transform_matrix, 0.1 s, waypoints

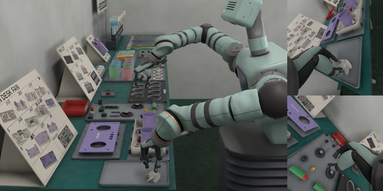R 522 -292 132, 0 0 -100, 100 0 0, 15, tips 13 20 104, 13 59 105, 5 37 62. L 468 325 46, 0 0 -100, -74 67 0, 13, tips 12 -21 105, 13 -58 105, 6 -37 62. Base. Camera 440 1458 618, 4 -96 -29, -100 -4 -1
right matrix: -0.002 1.000 0.001 0.522 1.000 0.002 -0.001 -0.292 -0.001 0.001 -1.000 0.132; gripper: 0.015; thumb: 0.013 0.020 0.104; index: 0.013 0.059 0.105; middle: 0.005 0.037 0.062
left matrix: -0.668 -0.744 0.001 0.468 -0.744 0.668 -0.001 0.325 0.000 -0.001 -1.000 0.046; gripper: 0.013; thumb: 0.012 -0.021 0.105; index: 0.013 -0.058 0.105; middle: 0.006 -0.037 0.062
base: 0.000 0.000 0.000

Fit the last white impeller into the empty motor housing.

right matrix: 0.004 1.000 -0.007 0.522 1.000 -0.004 0.002 -0.292 0.002 -0.007 -1.000 0.132
left matrix: -0.672 -0.741 0.001 0.468 -0.741 0.672 0.006 0.324 -0.005 0.003 -1.000 0.035; thumb: 0.012 -0.021 0.104; index: 0.012 -0.056 0.106; middle: 0.006 -0.036 0.063
